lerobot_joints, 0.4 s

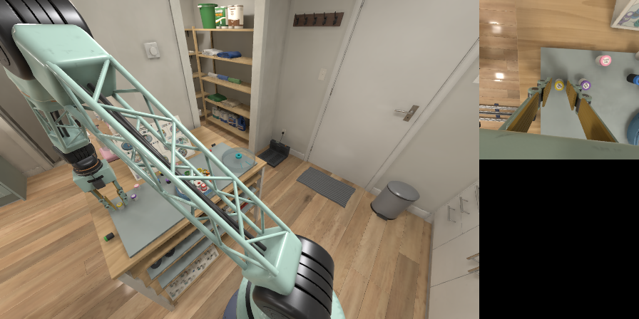R joints -18 48 95 0 38 21, 825 252 55, 0 0 -100, -5 -100 0, 42. Torso joints 166. Base. Camera 41 150 746, 55 -54 -64, -70 -71 0
{"j1.pos": -17.6, "j2.pos": 47.7, "j3.pos": 94.6, "j4.pos": 0.0, "j5.pos": 37.7, "j6.pos": 20.6, "grip.pos": 24, "t1.pos": 165.7, "forward.pos": 0.0, "left.pos": 0.0, "turn_left.pos": 0.0}

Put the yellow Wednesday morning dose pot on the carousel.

{"j1.pos": -17.6, "j2.pos": 47.7, "j3.pos": 94.7, "j4.pos": 0.0, "j5.pos": 37.7, "j6.pos": 20.6, "grip.pos": 12, "t1.pos": 165.8, "forward.pos": 0.0, "left.pos": -0.1, "turn_left.pos": 0.0}
